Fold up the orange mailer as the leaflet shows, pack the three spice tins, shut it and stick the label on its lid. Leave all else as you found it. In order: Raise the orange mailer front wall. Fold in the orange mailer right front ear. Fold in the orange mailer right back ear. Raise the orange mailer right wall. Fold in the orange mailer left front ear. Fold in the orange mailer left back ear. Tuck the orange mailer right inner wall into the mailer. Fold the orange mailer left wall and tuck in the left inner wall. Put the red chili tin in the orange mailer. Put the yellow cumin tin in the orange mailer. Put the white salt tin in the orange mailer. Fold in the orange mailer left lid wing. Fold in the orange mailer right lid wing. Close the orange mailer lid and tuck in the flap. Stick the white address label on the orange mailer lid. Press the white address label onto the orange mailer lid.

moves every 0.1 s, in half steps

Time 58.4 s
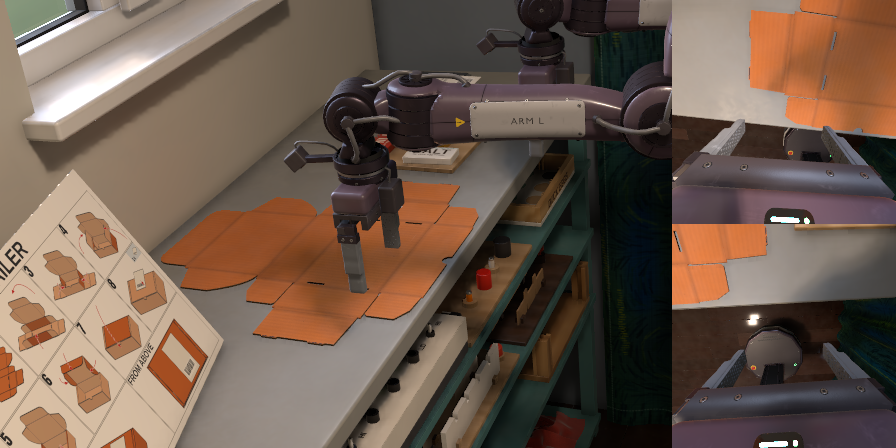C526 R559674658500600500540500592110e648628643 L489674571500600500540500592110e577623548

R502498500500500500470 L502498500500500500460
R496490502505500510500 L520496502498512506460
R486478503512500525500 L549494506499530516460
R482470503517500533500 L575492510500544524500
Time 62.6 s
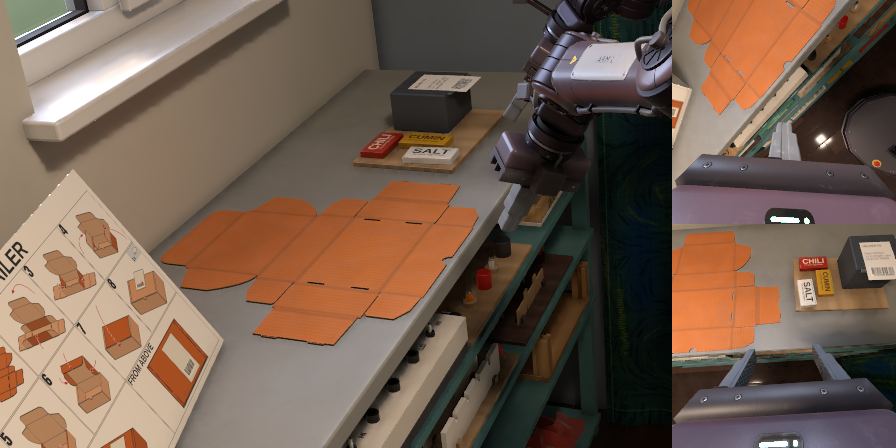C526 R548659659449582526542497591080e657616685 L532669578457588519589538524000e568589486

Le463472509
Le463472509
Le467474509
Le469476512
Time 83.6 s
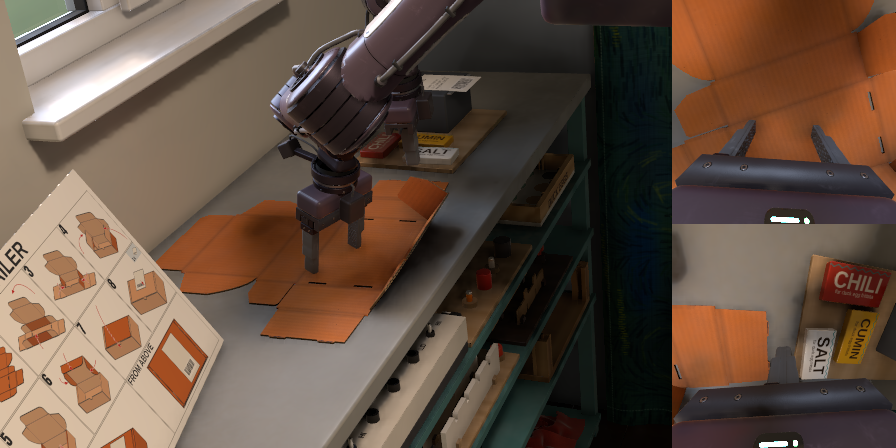C526 R507688684504599511526488596000e566580689 L472693618484598516571500570079e486603534

hold
hold
R497516492
R495530488
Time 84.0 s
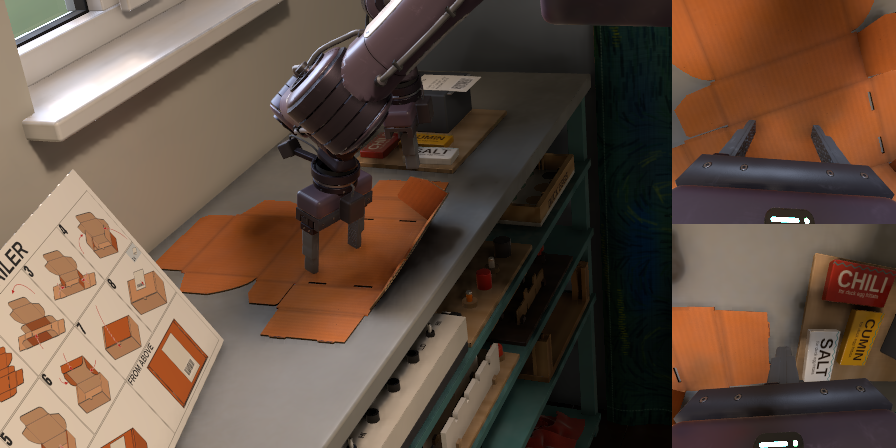C526 R506690683504599511527488596000e565581689 L472693618484598516571500570079e486603534

R495532488
R497524492
R497512490
R497504488
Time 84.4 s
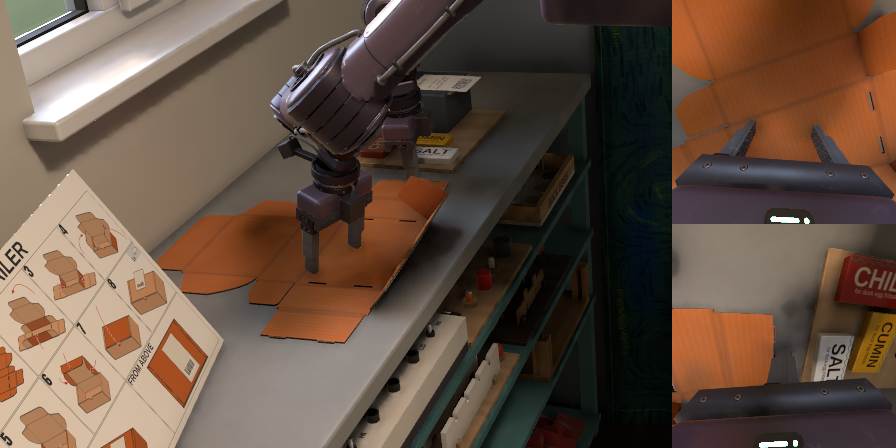C526 R506694682504599512527488595000e563584686 L472693618484598516571500570079e486603534

R495504482
R492504479500498502500
R492500481505498514500
R495492484506500528500e544490529
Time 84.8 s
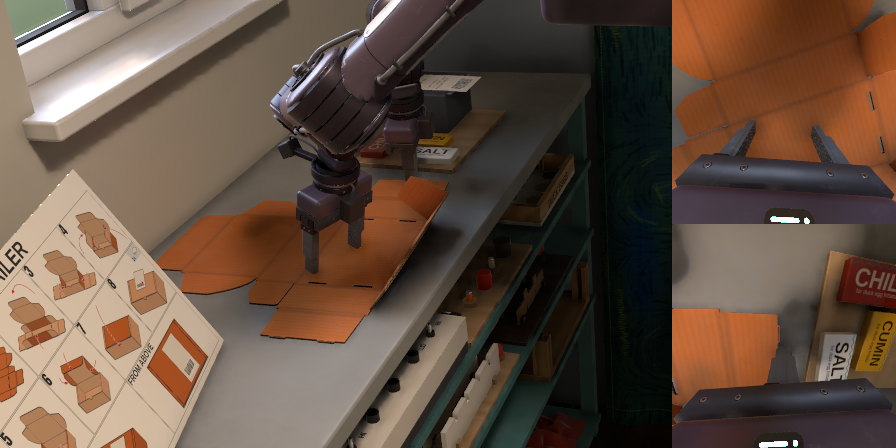C526 R505694681497599516528485595000e565584687 L472693618485598515571500570079e486603534

R497488484502500530500
R497488486498500524500
R495490484496502520500
R495490484494502521500
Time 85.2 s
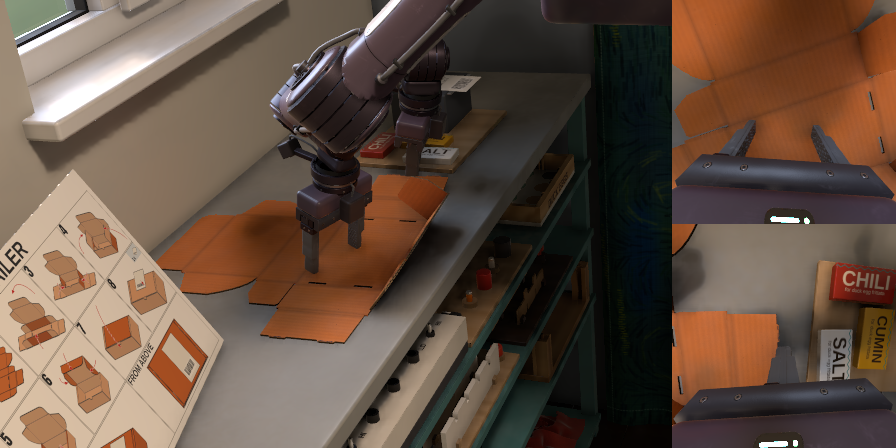C526 R505692681480597517532490594000e575582693 L472693618485598515571500570079e486602534

R495488484492500521500
R495488484490502521500
R495488486487502519500
R495486484485500519500
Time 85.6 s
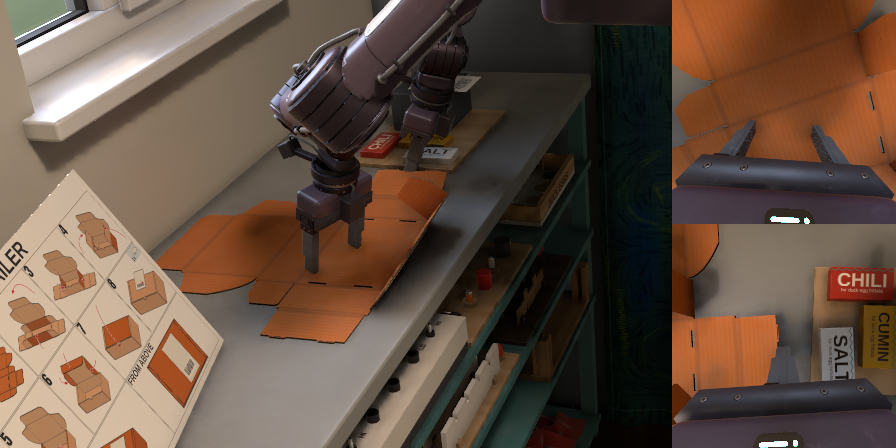C526 R505689680464593510535503594000e587580696 L472693618485598515571500570079e486602534

R492482479486496523500
R488474471488492527500
R485458465496492526500
R485444459502496524500
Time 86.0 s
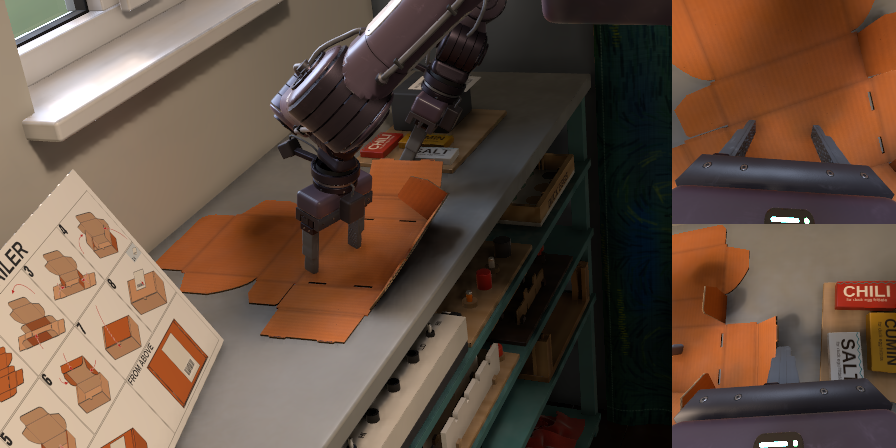C526 R503682675449586506531511594000e594578697 L472693618485598515571500570079e486602534

R482440453506498520500e512488505
R480444445509500515500
R477452442509502511500
R477462438508504505500
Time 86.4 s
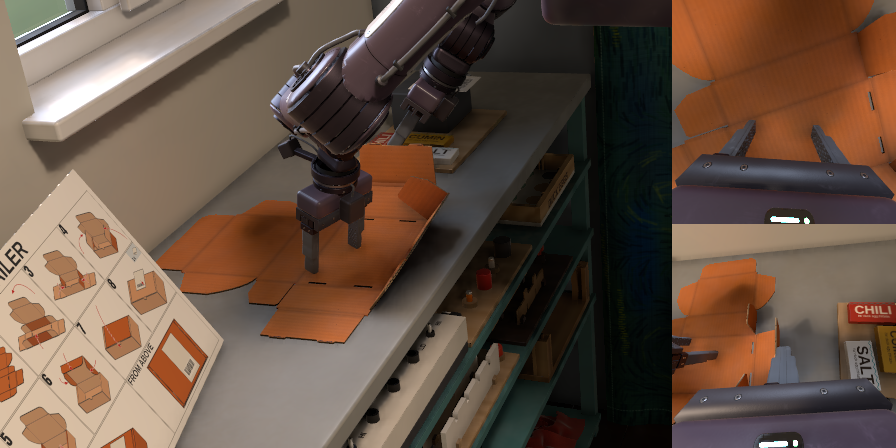C526 R498671665440579513531508595000e595577698 L472693618485598516571500570079e486603534

R475470434510506501500
R475476432510506497500
R482486447506506494500e451520486
R489490465499504490500
